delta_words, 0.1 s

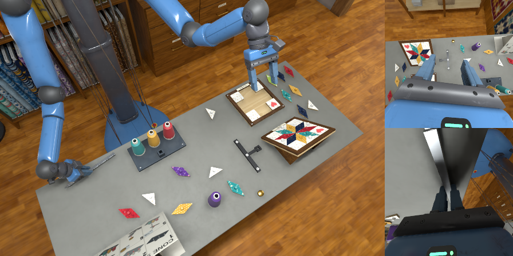R -490 1106 354, 32 91 27, -65 0 76, 13. L 252 631 512, 27 81 -53, -94 10 -33, 63. Base. Camera 2005, 1 88 47, 100 -1 0

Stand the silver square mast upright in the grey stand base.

R right 2 up 11 tipleft 1 close 13 L right 0 B500500500
